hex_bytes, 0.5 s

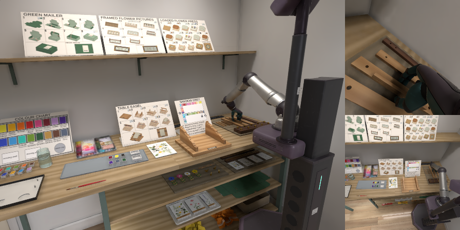R 558 555 1672, 0 100 0, 92 0 40, 36, tips 15 21 124, 24 72 126, 6 72 125, -10 40 66, -21 39 60. Base. Camera 580, -1 27 96, 100 4 0

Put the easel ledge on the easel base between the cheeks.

800800800800800800B6E8018048018017F87F68007BD801800800800800800800800800800
